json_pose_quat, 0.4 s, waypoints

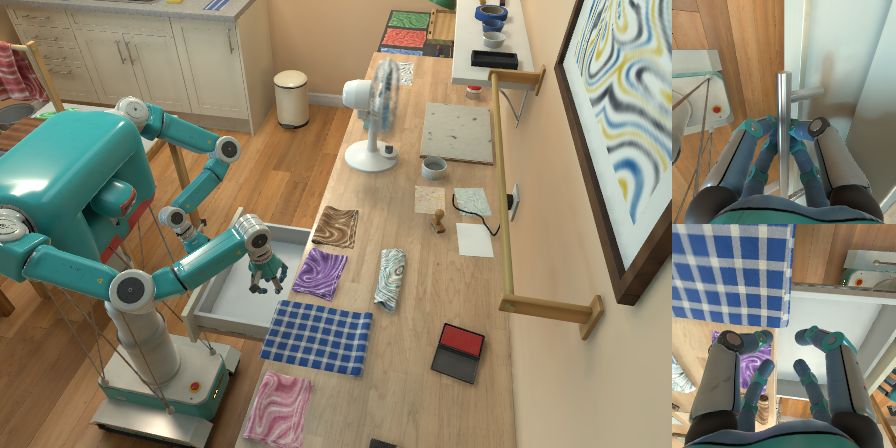R 580 -76 1006, 10 9 -99, -75 66 -1, 36, tips 0 -25 123, 25 0 123, 0 24 123, -25 0 123. L 272 150 786, 47 1 -88, 62 71 34, 0, tips 0 6 121, 5 0 121, 0 -5 122, -4 0 121. Base. Camera 924 -847 2011, -15 71 -69, 98 21 -1
{"right": {"position": [0.580, -0.076, 1.006], "rotation": [0.063, -0.410, 0.910, 0.022], "gripper": 0.036, "thumb": [0.000, -0.025, 0.123], "index": [0.025, 0.000, 0.123], "middle": [0.000, 0.024, 0.123], "ring": [-0.025, 0.000, 0.123]}, "left": {"position": [0.272, 0.150, 0.786], "rotation": [0.224, 0.370, 0.896, 0.096], "gripper": 0.000, "thumb": [0.000, 0.006, 0.121], "index": [0.005, 0.000, 0.121], "middle": [0.000, -0.005, 0.122], "ring": [-0.004, 0.000, 0.121]}, "base": [0.000, 0.000, 0.000]}

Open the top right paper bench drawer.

{"right": {"position": [0.579, -0.076, 1.007], "thumb": [0.000, -0.024, 0.123], "index": [0.024, 0.000, 0.123], "ring": [-0.024, 0.000, 0.123]}, "left": {"position": [0.254, 0.149, 0.786], "rotation": [0.208, 0.372, 0.900, 0.090], "thumb": [0.000, -0.016, 0.104], "index": [-0.025, 0.000, 0.094], "middle": [0.000, 0.027, 0.092], "ring": [0.025, 0.000, 0.094]}}
